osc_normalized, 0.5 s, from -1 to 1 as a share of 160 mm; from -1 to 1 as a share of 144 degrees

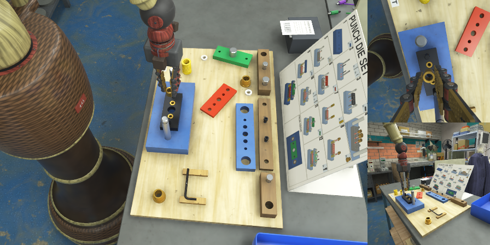R 459 103 1015, 0 1 -100, 100 0 0, 23. Base. Camera 713 -472 1774, -19 51 -84, 96 28 -5

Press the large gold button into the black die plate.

[0.019, -0.106, -0.231, 0.000, 0.000, 0.000, 0.80, 0.000, 0.000, 0.000]
